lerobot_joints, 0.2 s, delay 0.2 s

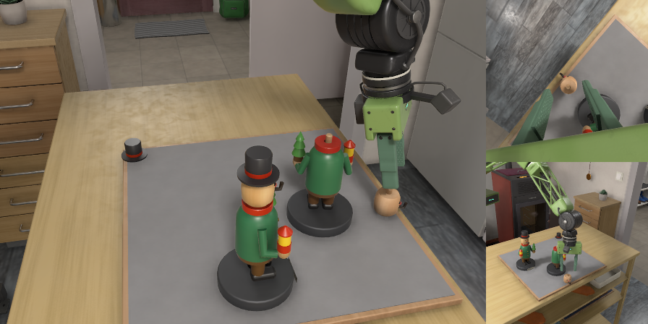R joints 9 60 72 -16 39 59, 1076 -209 907, 14 -20 -97, -83 -56 0, 53. Torso joints 736. Camera 576 -571 1319, 44 70 -56, 85 -53 0
{"j1.pos": 9.3, "j2.pos": 60.5, "j3.pos": 71.6, "j4.pos": -16.4, "j5.pos": 39.2, "j6.pos": 58.5, "grip.pos": 51, "t1.pos": 735.9}

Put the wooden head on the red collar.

{"j1.pos": 9.2, "j2.pos": 61.3, "j3.pos": 71.2, "j4.pos": -16.8, "j5.pos": 39.3, "j6.pos": 60.4, "grip.pos": 51, "t1.pos": 736.0}
